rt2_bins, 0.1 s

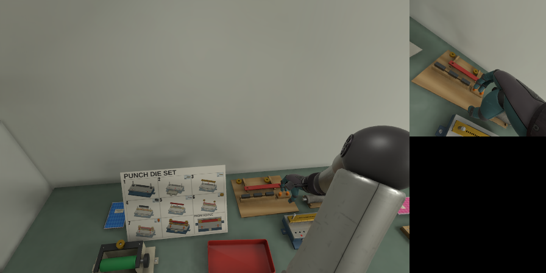R 496 -254 150, 0 5 -100, 100 0 0, 42, tips 15 18 125, 24 75 126, 6 74 126, -10 40 66, -22 39 60. Base. Camera 28 143 846, 79 -8 -61, -10 -100 0

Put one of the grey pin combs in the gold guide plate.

0 138 145 128 125 128 129 181 128 130 128 128 128 128 128 129 128 128 128 128 128 128 128 128 128 128
